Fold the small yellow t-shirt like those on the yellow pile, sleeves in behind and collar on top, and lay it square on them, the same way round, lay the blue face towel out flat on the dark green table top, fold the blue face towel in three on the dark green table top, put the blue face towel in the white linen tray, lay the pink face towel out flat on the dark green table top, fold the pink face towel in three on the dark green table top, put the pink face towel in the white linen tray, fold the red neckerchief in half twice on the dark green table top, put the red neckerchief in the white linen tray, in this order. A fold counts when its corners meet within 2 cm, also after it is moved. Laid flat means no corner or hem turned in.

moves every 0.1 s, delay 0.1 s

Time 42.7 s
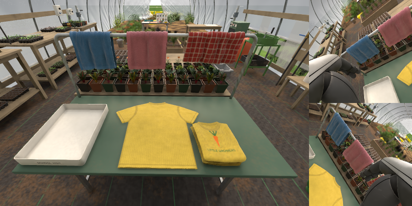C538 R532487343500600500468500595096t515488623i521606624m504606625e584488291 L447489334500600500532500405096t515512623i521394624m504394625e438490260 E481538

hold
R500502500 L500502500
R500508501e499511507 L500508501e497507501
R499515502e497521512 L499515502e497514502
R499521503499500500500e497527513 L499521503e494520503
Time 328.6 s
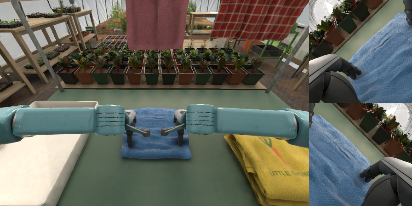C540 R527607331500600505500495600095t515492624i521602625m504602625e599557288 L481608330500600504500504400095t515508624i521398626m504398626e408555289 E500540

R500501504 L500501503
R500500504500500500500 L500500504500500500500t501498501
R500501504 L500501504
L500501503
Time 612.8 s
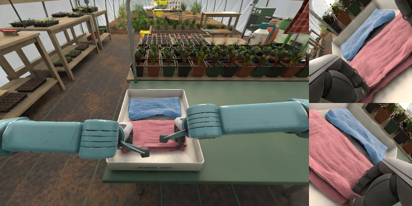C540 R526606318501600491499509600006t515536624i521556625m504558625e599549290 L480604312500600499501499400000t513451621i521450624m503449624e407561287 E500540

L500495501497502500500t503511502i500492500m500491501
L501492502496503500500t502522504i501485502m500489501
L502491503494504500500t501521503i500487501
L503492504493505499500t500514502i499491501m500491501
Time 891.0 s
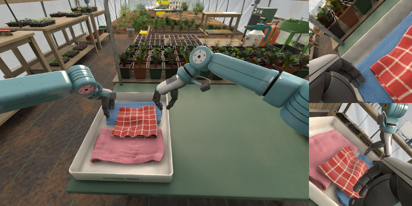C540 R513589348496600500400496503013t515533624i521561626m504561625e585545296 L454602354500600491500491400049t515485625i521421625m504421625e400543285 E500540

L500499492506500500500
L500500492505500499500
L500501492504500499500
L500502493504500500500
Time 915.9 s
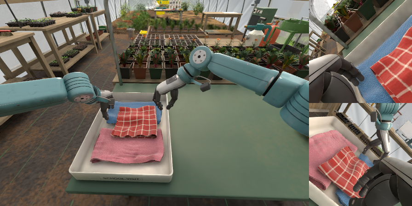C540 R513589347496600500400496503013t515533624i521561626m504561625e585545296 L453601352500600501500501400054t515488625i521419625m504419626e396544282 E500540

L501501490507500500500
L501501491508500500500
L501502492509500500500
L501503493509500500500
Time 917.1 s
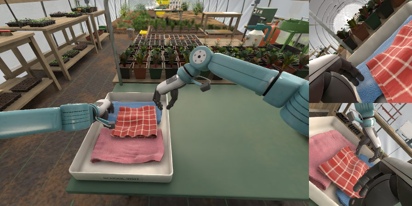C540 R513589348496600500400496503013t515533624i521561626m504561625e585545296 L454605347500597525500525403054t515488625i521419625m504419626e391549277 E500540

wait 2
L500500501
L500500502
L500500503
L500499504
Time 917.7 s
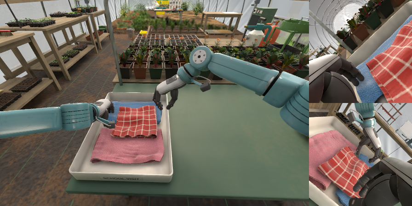C540 R513589348496600500400496503013t515533624i521561626m504561625e585545296 L454606348500597525500525403054t515488625i521419625m504419626e391549277 E500540

L500499504
L501499504
L501500504
L500500504
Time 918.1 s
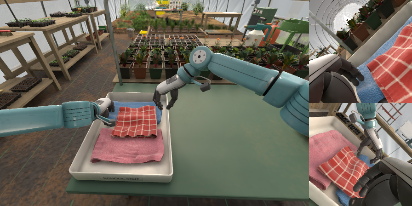C540 R513589348496600500400496503013t515533624i521561626m504561625e585545296 L455605349500597525500525403054t515488625i521419625m504419626e391549278 E500540

L499500504
L500499504
L500499503
hold
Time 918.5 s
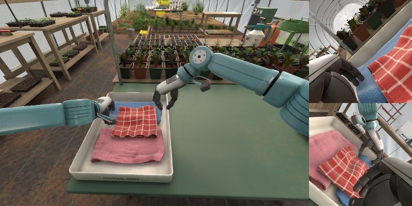C540 R513589348496600500400496503013t515533624i521561626m504561625e585545296 L455605351500597525500525403054t515488625i521419625m504419626e392549279 E500540

hold
hold
L500499501501500500500
hold
L500498502
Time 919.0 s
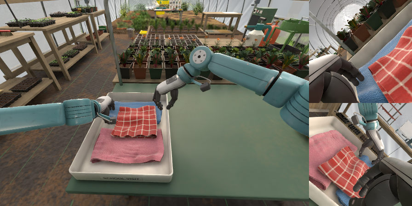C540 R513589348496600500400496503013t515533624i521561626m504561625e585545296 L454605352500597525500525403054t515488625i521419625m504419626e392549279 E500540

L500498502
L500497503
L500498503
L500498503
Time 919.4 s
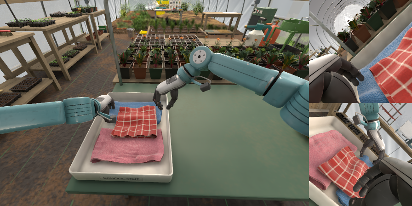C540 R513589348496600500400496503013t515533624i521561626m504561625e585545296 L454604353500597526500526403054t515488625i521419625m504419626e392549279 E500540

L500498502
L500497503
L500497503
L500498503
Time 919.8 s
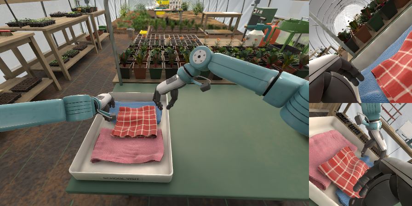C540 R513589348496600500400496503013t515533624i521561626m504561625e585545296 L454603354500597526500526403054t515488625i521419625m504419626e393549279 E500540

L500499502
L500499502
hold
hold
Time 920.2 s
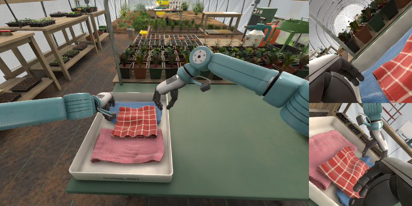C540 R513589348496600500400496503013t515533624i521561626m504561625e585545296 L454602355500597526500526403054t515488625i521419625m504419626e393548280 E500540

L500500500
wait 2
L500500501
L500500502
L500500502
L500500503
L500501504
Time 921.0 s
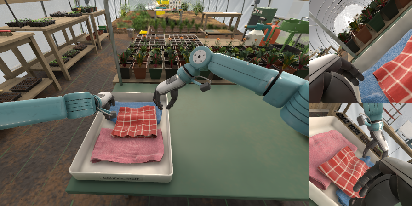C540 R513589348496600500400496503013t515533624i521561626m504561625e585545296 L454602355500597526500526403054t515488625i521419625m504419626e393548280 E500540

L500501504
L500500503
L500500502
L500500502
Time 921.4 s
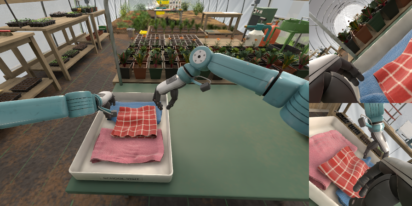C540 R513589348496600500400496503013t515533624i521561626m504561625e585545296 L454602357500597525500525403055t515488625i521419625m504419626e394548280 E500540

L500500502
hold
hold
hold
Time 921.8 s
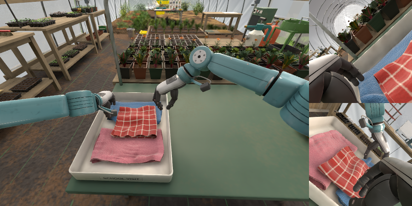C540 R513589348496600500400496503013t515533624i521561626m504561625e585545296 L454602358500597525500525403055t515488625i521419625m504419626e394548281 E500540

L499500500499499499500
L499501500498498498500
L498501501498498497500
L498501501497498495500
L498501501497497495500
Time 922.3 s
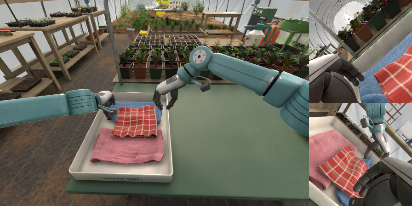C540 R513589348496600500400496503013t515533624i521561626m504561625e585545296 L454603358502597523502523403055t515488625i521419625m504419626e394549281 E500540

L498502501497497495500
L498502501497497495500
L497501501497497495500e499497499
L498501501498497495500
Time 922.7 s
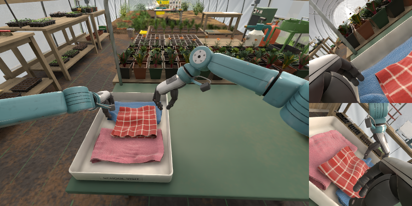C540 R513589348496600500400496503013t515533624i521561626m504561625e585545296 L453603358509598519508518402055t515488625i521419625m504419626e394549280 E500540

L498501501498497496500
L498503501497497496500
L499502501497497495500
L499502501497497496500
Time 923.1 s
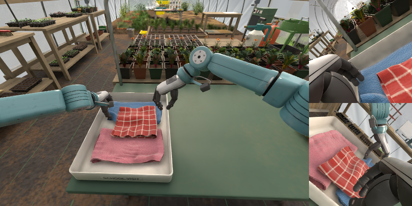C540 R514590348496600500400496503013t515533624i521561626m504561625e585545296 L453604358514598516514514402055t515488625i521419625m504419626e393549280 E500540

L498503501496497497500
L499504502495498498500
L499504502496498498500
L499502501497498499500
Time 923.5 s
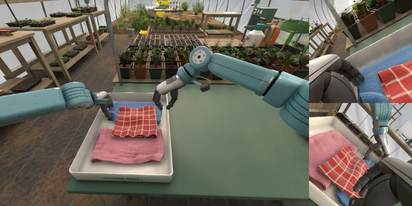C540 R513590348496600500400496503013t515533624i521561626m504561625e585545296 L452606359519598511518507402055t515488625i521419625m504419626e394549280 E500540

L500502500497499499500
Lt501500500
hold
hold
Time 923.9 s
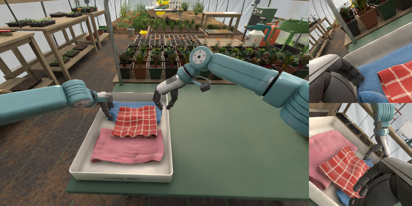C540 R513590348496600500400496503013t515533624i521561626m504561625e585545296 L452606359520598507520503402055t515488625i521419625m504418626e395549281 E500540

L500501500500499501500m500499500
L500501500500500502500
L500501500500500503500
L501500501500500504500
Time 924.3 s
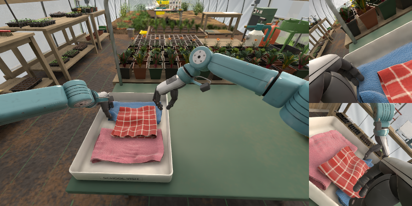C540 R513590348496600500400496503013t515533624i521561626m504561625e585545296 L452606359518598507520504402055t515488624i521419625m504418626e395549281 E500540

L501500501500501505500m500500499
L501501500499501504500
L500502500
L500502500499500501500t499500500m500500501
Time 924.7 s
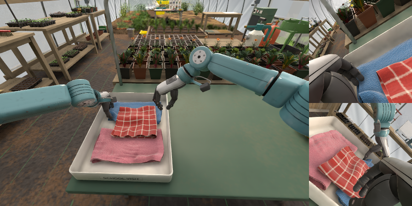C540 R513590348496600500400496503013t515533624i521561626m504561625e585545296 L452606359513599507519504402055t516488624i521419625m504418625e397548283 E500540

L500502500m500500501
L500502500
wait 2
L500502500
L501502500500500499500t499500499i500499500
hold
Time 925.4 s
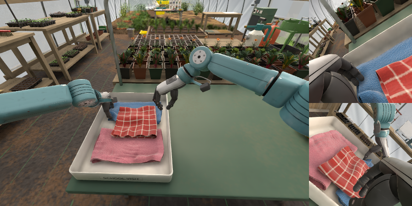C540 R513590348496600500400496503013t515533624i521561626m504561625e585545296 L452607359512599506519504402055t515488624i521418625m504418625e397548283 E500540

L500502500
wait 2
L500502502500502500500t500503501i500497500m500498500
L500502503t500506501i500493500m500494500
L500502503499502499500t500507501i500493500m500494499
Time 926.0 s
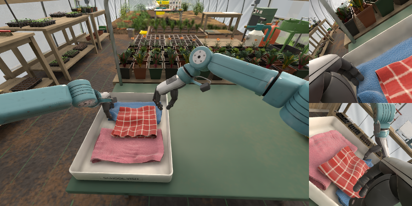C540 R513590348496600500400496503013t515533624i521561626m504561625e585545296 L453607359513599506518504402056t515489624i521418625m504418625e397549283 E500540

L500502503499502499500i500494500m500495499
Lt500504500i500496500m500497500
hold
Lt500498500i500502500m500501500
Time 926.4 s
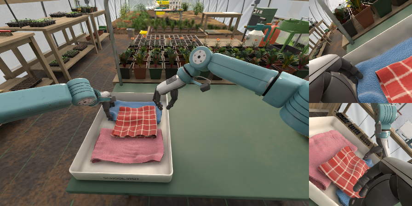C540 R513590348496600500400496503013t515533624i521561626m504561625e585545296 L453607360514599505516503401070t515496625i521411625m504411625e397549283 E500540

Lt501492500i500506500m500504500
Lt501485500i500510500m500506500
Lt501485499i500510500m500506500
Lt500491499i500508500m500505500
Lt500496499i500506499m500505500
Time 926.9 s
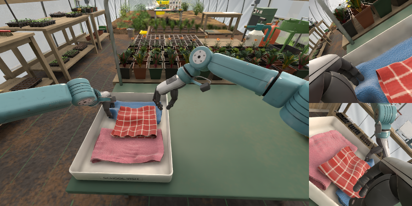C540 R513590348496600500400496503013t515533624i521561626m504561625e585545296 L453607360514599505516503401049t516482624i521419625m504417625e397549283 E500540

Li500505500m500505500
L500501500
Lt500501500
Lm500502501
hold
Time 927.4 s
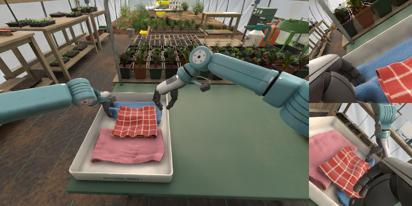C540 R513590348496600500400496503013t515533624i521561626m504561625e585545296 L453607360514599505516503401043t516481624i521424626m504423625e397549283 E500540

hold
hold
Lt499500501m500501500
hold
Lt497515501i500498500m500498500
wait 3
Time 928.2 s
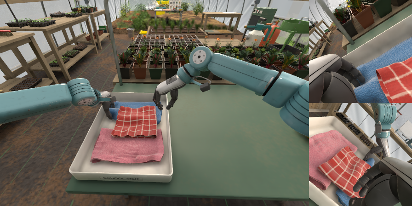C540 R513590348496600500400496503013t515533624i521561626m504561625e585545296 L453607360514599505516503401056t513494625i521423625m504423626e397549283 E500540

Lt500502499
hold
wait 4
Li500489500m500489500
hold
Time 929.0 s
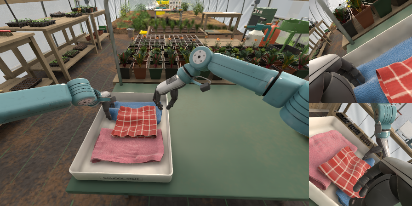C540 R513590348496600500400496503013t515533624i521561626m504561625e585545296 L453607360514599505516503401059t513497624i521423625m504422626e397549283 E500540

hold
hold
hold
hold
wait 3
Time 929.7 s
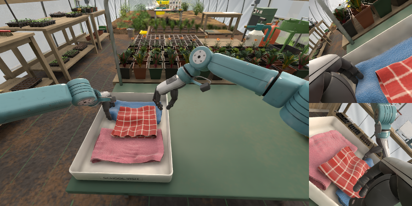C540 R513590348496600500400496503013t515533624i521561626m504561625e585545296 L453607360514599505516503401069t513497624i522413625m504412625e397549283 E500540

L500500500501501501500
L501499500503501503500
L501499500505501504500
L502498500505502504500
L502497500505503504500
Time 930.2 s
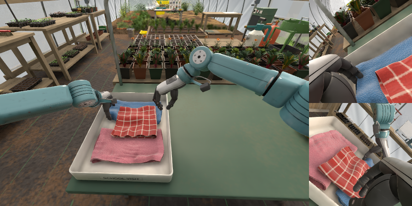C540 R513590348496600500400496503013t515533624i521561626m504561625e585545296 L453607360510599509514508401070t513497624i522412625m504412625e397549283 E500540

L503496500505503504500e500496501
L502496501504503504500
L502496502503503504500
L502497502502503504500
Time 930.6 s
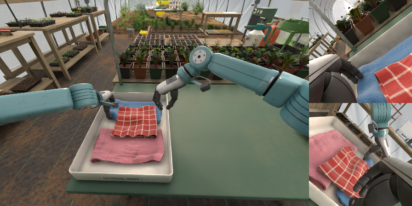C540 R513589347496600500400496503013t515533624i521561626m504561625e585545296 L453605361505599516509515402070t513497624i522412625m504412626e397548283 E500540

L502498501501502503500
L501499501
hold
L500500500
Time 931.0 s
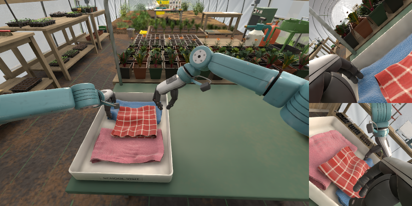C540 R513589347496600500400496503013t515533624i521561626m504561625e585545296 L454604361501598518506518402070t513497624i522412625m504412626e398547284 E500540

hold
L500499501500501501500
L501498502501502501500
L501498502501502502500
L501498502501502501500
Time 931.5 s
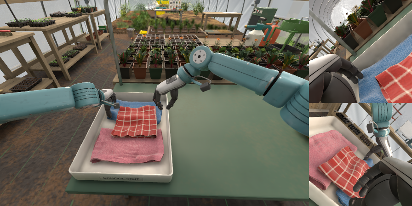C540 R513589347496600500400496503013t515533624i521561626m504561625e585545296 L454604362500598518504518402070t513497624i522412625m504412626e398547284 E500540

L501499504501502501500
L501500504500502500500
L501501503500502500500
L500501503
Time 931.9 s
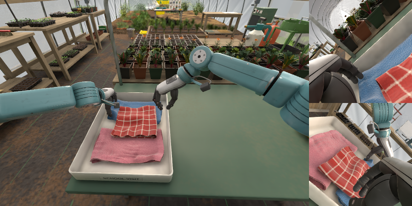C540 R513589347496600500400496503013t515533624i521561626m504561625e585545296 L455603363500598519501519402070t513497624i522412625m504412626e399547284 E500540

L500503502
L500504501
L500504500501500500500
L500503500
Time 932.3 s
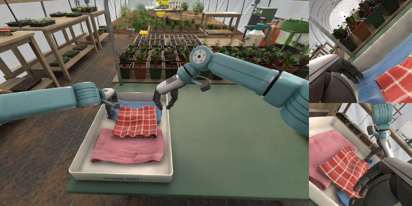C540 R513589347496600500400496503013t515533624i521561626m504561625e585545296 L455604364500598519500519402070t513497624i522412625m504412626e399547284 E500540

L500502500501500500500
L500502500
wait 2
L500502499
L500502498
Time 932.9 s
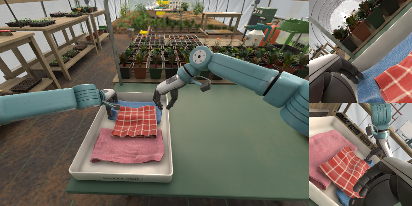C540 R513589347496600500400496503013t515533624i521561626m504561625e585545296 L455605364500598520500520402070t513496624i522412625m504412626e399548284 E500540

L499502497
L499502497501500500500
L499501497
L499501496
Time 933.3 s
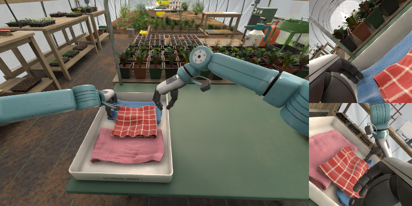C540 R513589347496600500400496503013t515533624i521561626m504561625e585545296 L455605363500598521500521402068t513495624i522412625m504412626e398548284 E500540

L500502496
L500502496
L499502496501500500500
L499502496
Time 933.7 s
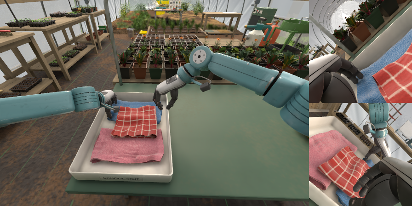C540 R513589347496600500400496503013t515533624i521561626m504561625e585545296 L454605362500598521500521402068t513495624i522412625m504412626e397548283 E500540

L499502496
L500502496
L500502496
L499502497
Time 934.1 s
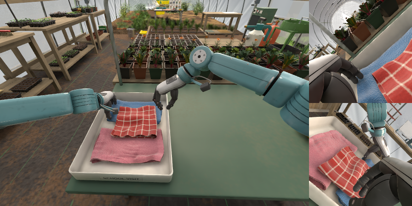C540 R513589347496600500400496503013t515533624i521561626m504561625e585545296 L454605360500598522500522402068t513494624i522412625m504412626e396549282 E500540

L499502498501500500500
L499502498
hold
hold
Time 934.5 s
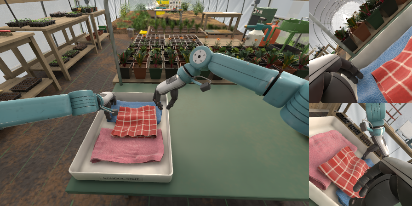C540 R513589347496600500400496503013t515533624i521561626m504561625e585545296 L454605359500597523500523403067t513494624i521412625m504412626e395549282 E500540

L500502500
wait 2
L499502500499500499500
L499502499498500498500
L498503499498499497500
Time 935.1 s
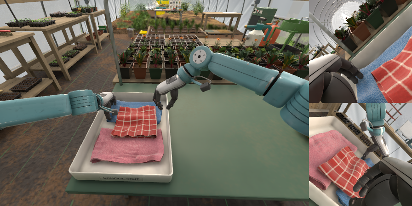C540 R513589347496600500400496503013t515533624i521561626m504561625e585545296 L454605359501598522500522402067t513494624i522412625m504412626e395549282 E500540

L497503499497499496500
L497503500496499495500
L497503500496499495500
L498504499497499495500
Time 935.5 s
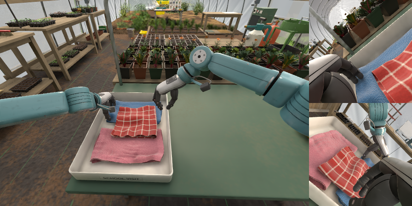C540 R513589347496600500400496503013t515533624i521561626m504561625e585545296 L453606358507598517503517401067t513494624i522412625m504412626e394549281 E500540

L498504499497499496500
L498504500496499497500
L498504500495498498500e502496502
L498504500495498499500
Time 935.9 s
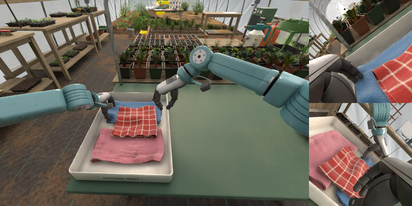C540 R513589347496600500400496503013t515533624i521561626m504561625e585545296 L453606358512599511505511401067t514494624i522412625m504412626e394549280 E500540

L499504500496498499500
L499504500497498500500
L499504500497499500500
hold
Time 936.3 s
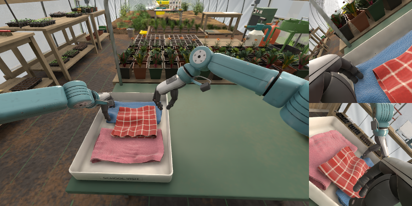C540 R513589348496600500400496503013t515533624i521561626m504561625e585545296 L453607358513599506508505400067t514494624i522412625m504411625e395547281 E500540

hold
Li500493500m500491500
Li499499501m500486500
Li499499501
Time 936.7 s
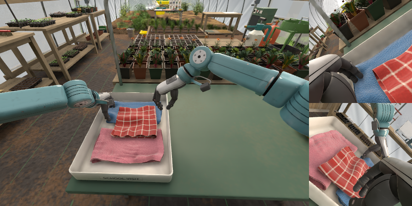C540 R513589348496600500400496503013t515533624i521561626m504561625e585545296 L453607358513599505508505400072t513495624i522409626m505408625e395547282 E500540

Li499499501
Li500497500
Li500496500
Li500495500
hold
Li500494499
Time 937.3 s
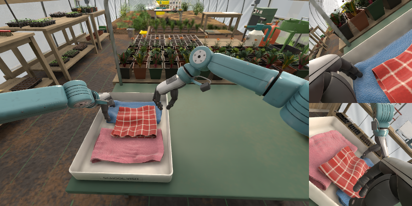C540 R513589348496600500400496503013t515533624i521561626m504561625e585545296 L453607358513599506508505400078t513495624i521406627m505400625e395547282 E500540

Li500493498
hold
hold
hold
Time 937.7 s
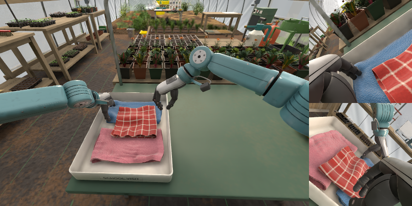C540 R513589348496600500400496503013t515533624i521561626m504561625e585545296 L453607358513599506508505400081t513495624i521399626m505400625e395547282 E500540

Li501491497m499490499
hold
hold
Li500496499m500496500
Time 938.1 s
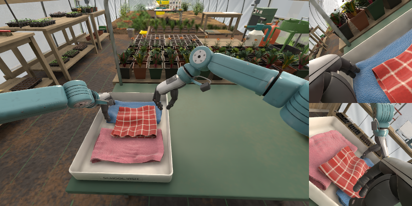C540 R513589348496600500400496503013t515533624i521561626m504561625e585545296 L453607358513599505508504400088t513495624i522391623m504393625e395547282 E500540

hold
hold
hold
hold
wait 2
